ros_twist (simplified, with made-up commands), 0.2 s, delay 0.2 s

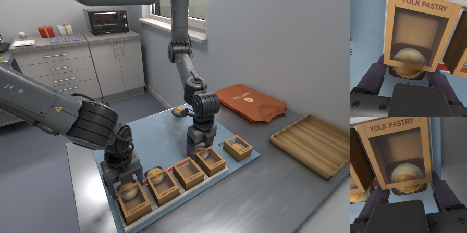R 406 -171 42, 0 0 -100, 0 -100 0, 74. L 404 112 40, 0 0 -100, 0 -100 0, 74. Base. Camera 735 -206 532, -68 43 -59, 52 85 1

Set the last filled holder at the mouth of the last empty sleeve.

right_twist: {linear: {x: 0.004, y: 0.000, z: 0.093}, angular: {x: 0.00, y: 0.00, z: 0.04}}
right_gripper: {position: 0.074}
left_twist: {linear: {x: -0.012, y: 0.006, z: 0.087}, angular: {x: 0.00, y: 0.00, z: -0.04}}
left_gripper: {position: 0.074}
cmd_vel: {linear: {x: 0.000, y: 0.000}, angular: {z: 0.00}}
